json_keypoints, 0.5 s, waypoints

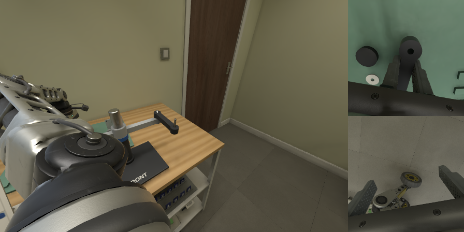R 100 -500 723, 0 0 -100, -87 -50 0, 110. L -55 763 840, 0 0 -100, -34 -94 0, 21. Base. Head 55 30. Camera 92 74 1224, 50 71 -50, 82 -57 0
{"right": {"points": [100.4, -499.2, 843.0, 156.5, -467.0, 722.8, 44.0, -532.1, 723.1]}, "left": {"points": [-54.5, 763.1, 959.8, -61.9, 743.8, 839.8, -47.9, 782.6, 839.8]}, "base": [0.0, 0.0, 0.000], "head": [0.960, 0.522]}

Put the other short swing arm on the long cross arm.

{"right": {"points": [100.3, -499.2, 842.9, 156.4, -467.0, 722.7, 43.9, -532.1, 723.0]}, "left": {"points": [-3.1, 715.7, 1003.0, -11.7, 710.5, 883.0, 5.7, 720.7, 883.0]}}
